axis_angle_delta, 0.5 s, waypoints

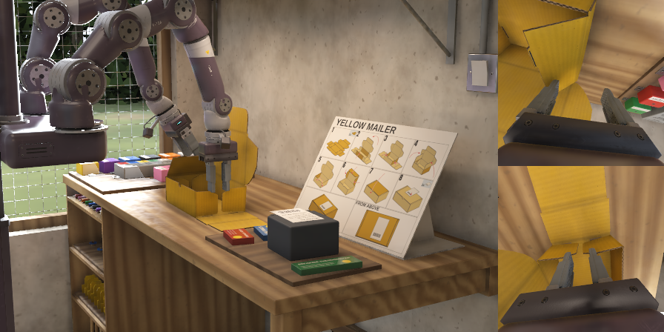R 449 -117 928, 1 0 -100, -100 5 -1, 31. L 479 117 986, 52 -12 -85, 5 99 -11, 80. Base. Camera -375 -1799 1316, 47 86 -17, 88 -48 0

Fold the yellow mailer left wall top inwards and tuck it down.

right position: -0.3 -0.1 -1.3; rotation: 0.20 0.97 0.16 0.7; gripper: 3.3
left position: 0.1 -2.0 -4.6; rotation: 0.99 0.10 -0.01 2.8
base: 0.0 0.0 0.0
